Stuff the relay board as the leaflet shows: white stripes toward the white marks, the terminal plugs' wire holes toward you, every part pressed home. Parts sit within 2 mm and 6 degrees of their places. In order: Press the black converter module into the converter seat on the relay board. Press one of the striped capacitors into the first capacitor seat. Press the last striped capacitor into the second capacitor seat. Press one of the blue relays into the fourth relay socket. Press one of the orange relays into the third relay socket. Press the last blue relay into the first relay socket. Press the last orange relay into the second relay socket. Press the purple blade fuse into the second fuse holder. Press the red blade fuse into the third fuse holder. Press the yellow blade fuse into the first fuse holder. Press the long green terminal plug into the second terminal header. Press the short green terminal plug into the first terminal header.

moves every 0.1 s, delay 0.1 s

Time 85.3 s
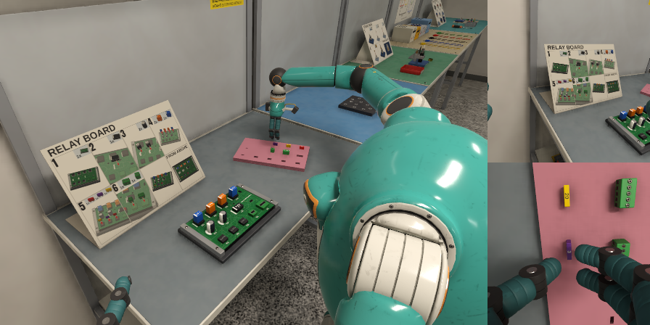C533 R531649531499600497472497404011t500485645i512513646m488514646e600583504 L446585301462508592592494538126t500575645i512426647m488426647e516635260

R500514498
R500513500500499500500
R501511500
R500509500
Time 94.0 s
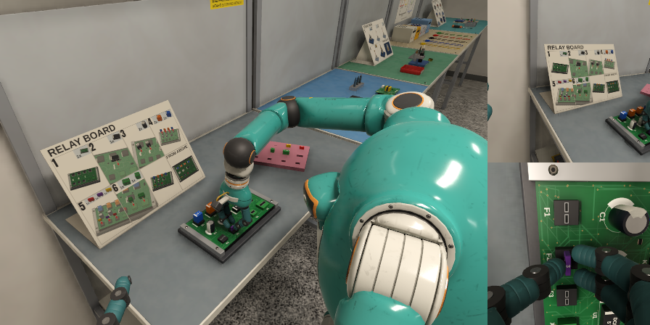C533 R492648405490599504420490560005t500489644i512511646m488511646e534595468 L446585301462508592592494538126t500575645i512426647m488426647e516635260

R508482514500493499500t500498501i500502500m500502500
R515484528500487499500t500497501m500502500
R522487540501482499500i500502501
R527490548501478498500
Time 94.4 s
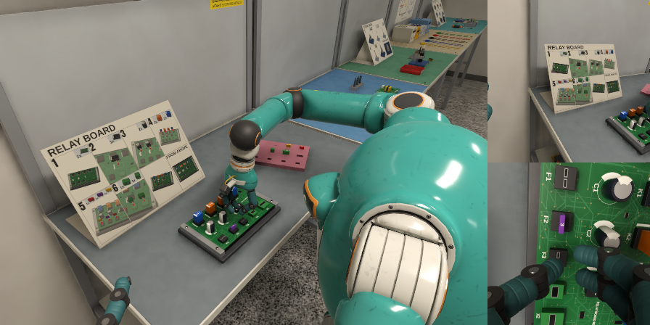C533 R498641416490600503411490544010t500486645i512513646m488513646e542590479 L446585301462508592592493538126t500575645i512426647m488426647e516635260

R529492552501475497500
R530494555501475497500
R531496555501474498500
R531497555501474498500
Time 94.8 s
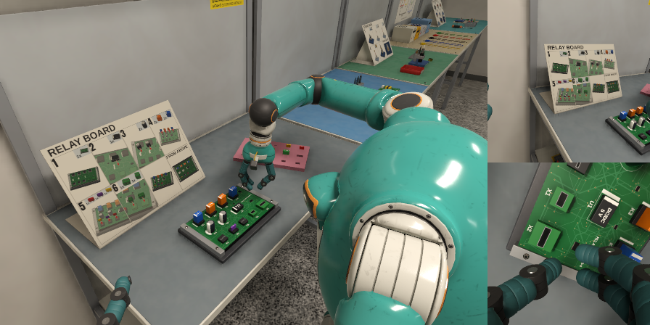C533 R511638440492600501401492507011t500486645i512514647m488514646e565586495 L446585301462508592592493538126t500575645i512426647m488426647e516635260

R531498555501474498500e560483523
R530499555501474498500e560481517
R530500555501474498500
R530500555500474498500
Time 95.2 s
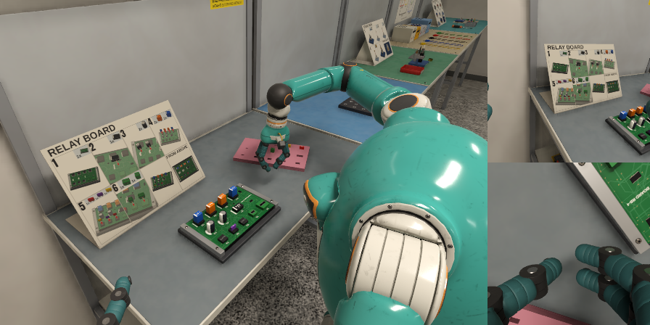C533 R524637464494600500405494469011t500486645i512514647m488514646e592579503 L446585301462508592592494538126t500575645i512426647m488426647e516636260

R531501555500474498500
R531502555500473498500
R531503555500473499500
R530504555500474499500
